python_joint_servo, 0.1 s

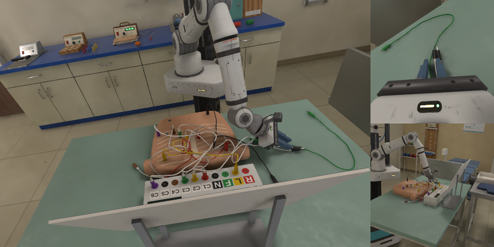R joints -44 55 103 93 47 47, 373 528 804, -29 73 -62, 95 17 -24, 19. Torso joints 499. Base. Camera 992 486 1374, -67 -41 -62, -42 90 -14
arm.servo_j([-0.770, 0.954, 1.794, 1.625, 0.812, 0.826])
arm.gripper.move(0.019)
torso.move(0.499)
base.move(0.000, 0.000, 0.000)

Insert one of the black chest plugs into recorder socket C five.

arm.servo_j([-0.771, 0.958, 1.794, 1.651, 0.795, 0.779])
